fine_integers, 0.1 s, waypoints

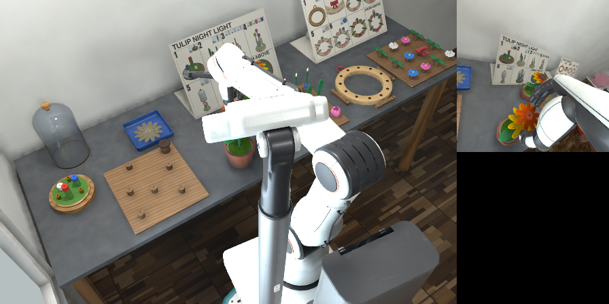R 510 -13 266, 1 1 -100, 82 -58 1, 74, tips 22 18 176, 34 114 178, 9 113 178, -14 59 85, -31 58 77. Base. Camera -375 340 1153, 61 -22 -76, -40 -92 -5
50959,-1278,26553,-27867,-14475,-224,7424,2212,1767,17637,3390,11370,17825,919,11271,17769,-1372,5860,8484,-3053,5754,7696,0,0,0

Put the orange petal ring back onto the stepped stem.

50238,-2048,25522,-27908,-14448,7,6063,2193,2185,17649,3370,11235,17818,920,11010,17712,-1391,5849,8522,-3004,5753,7697,80,7,3
